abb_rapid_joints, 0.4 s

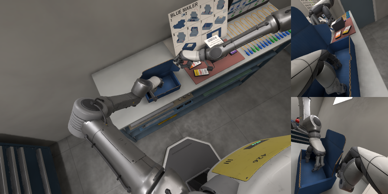R joints 75 56 -106 108 138 18 -39, 621 -108 997, 15 45 -88, 68 60 43, 0, tips 23 48 87, 19 51 134, 7 47 80, -11 43 71. L joints 76 39 -122 88 -6 -3 92, 590 47 899, 0 0 -100, -42 91 0, 55, tips 13 -14 134, 26 -86 135, 7 -85 135, -11 -44 72. Torso joints 892. Base. Camera 245 238 1786, 35 -11 -93, -47 -88 -7
T_ROB_R: MoveAbsJ [75.4,56.5,-106.1,108.2,138.1,18.1,-39.1], vmax, fine, tool0;
T_ROB_R: g_MoveTo 0.0;
T_ROB_R: Set_thumb [22.5,47.8,86.6];
T_ROB_R: Set_index [18.6,51.5,134.4];
T_ROB_R: Set_middle [6.8,46.8,80.4];
T_ROB_R: Set_ring [-11.1,43.4,71.3];
T_ROB_L: MoveAbsJ [76.1,38.7,-121.9,88.3,-5.8,-3.3,92.4], vmax, fine, tool0;
T_ROB_L: g_MoveTo 55.4;
T_ROB_L: Set_thumb [12.5,-14.0,134.4];
T_ROB_L: Set_index [25.7,-85.7,135.3];
T_ROB_L: Set_middle [7.0,-85.5,135.0];
T_ROB_L: Set_ring [-11.1,-43.5,71.9];
Set_torso [892.2];
Set_base [0.0,0.0,0.0];

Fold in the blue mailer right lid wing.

T_ROB_R: MoveAbsJ [70.6,47.3,-106.3,114.7,144.7,56.7,-58.2], vmax, fine, tool0;
T_ROB_R: Set_thumb [22.4,47.6,87.1];
T_ROB_R: Set_index [19.1,50.5,134.4];
T_ROB_R: Set_middle [7.1,47.3,80.8];
T_ROB_R: Set_ring [-11.1,43.4,71.2];
T_ROB_L: MoveAbsJ [74.5,38.3,-121.2,86.8,-6.3,-2.9,91.7], vmax, fine, tool0;
T_ROB_L: g_MoveTo 55.8;
T_ROB_L: Set_thumb [12.6,-16.6,134.4];
T_ROB_L: Set_index [25.4,-87.0,135.1];
T_ROB_L: Set_middle [7.0,-89.5,136.1];
T_ROB_L: Set_ring [-11.2,-43.6,72.2];
Set_base [-0.1,0.1,0.0];
